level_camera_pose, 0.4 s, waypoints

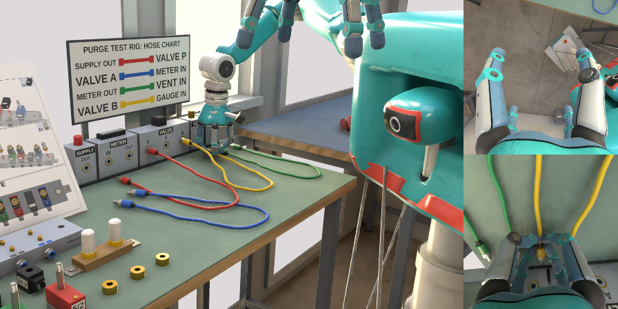R -32 372 1166, -1 100 0, -100 -1 0, 12, tips 0 -10 121, 9 0 121, 0 15 122, -15 0 123. L 83 35 494, 0 100 0, -31 0 95, 126, tips 0 73 123, 73 0 123, 0 -73 123, -73 0 123. Base. Camera 392, 1 31 95, 100 -3 0
R492593542499600500400499500012t500500500i500500500m500500500r500500500 L521509373500600500469500595126t500500500i500500500m500500500r500500500 B500500500

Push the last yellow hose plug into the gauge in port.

R493574543499600501400499498000t500517488i475500482m500469479r531500478
